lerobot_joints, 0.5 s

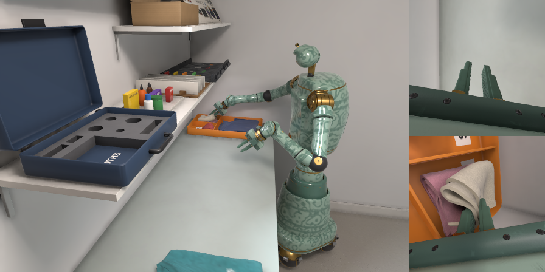R joints 51 50 -44 69 52 -47 -52, 675 -482 884, 75 -14 -65, 65 -6 76, 9. L joints 10 37 -15 135 45 -89 -38, 475 239 925, 74 -14 -65, -64 13 -76, 20. Torso joints 316. Base. Camera 582 1719 1606, 6 -92 -38, -100 -7 0
{"right_j1.pos": 50.9, "right_j2.pos": 50.2, "right_j3.pos": -43.6, "right_j4.pos": 69.2, "right_j5.pos": 51.6, "right_j6.pos": -46.6, "right_j7.pos": -51.7, "right_grip.pos": 8, "left_j1.pos": 9.7, "left_j2.pos": 36.8, "left_j3.pos": -14.5, "left_j4.pos": 134.8, "left_j5.pos": 45.4, "left_j6.pos": -88.6, "left_j7.pos": -37.8, "left_grip.pos": 18, "t1.pos": 316.3, "forward.pos": 0.0, "left.pos": 0.0, "turn_left.pos": 0.0}

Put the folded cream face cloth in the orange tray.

{"right_j1.pos": 51.9, "right_j2.pos": 50.3, "right_j3.pos": -45.0, "right_j4.pos": 68.1, "right_j5.pos": 54.4, "right_j6.pos": -47.3, "right_j7.pos": -56.0, "right_grip.pos": 4, "left_j1.pos": 9.7, "left_j2.pos": 36.8, "left_j3.pos": -14.5, "left_j4.pos": 134.8, "left_j5.pos": 45.4, "left_j6.pos": -88.6, "left_j7.pos": -37.8, "left_grip.pos": 18, "t1.pos": 316.3, "forward.pos": 0.1, "left.pos": -0.1, "turn_left.pos": 0.0}
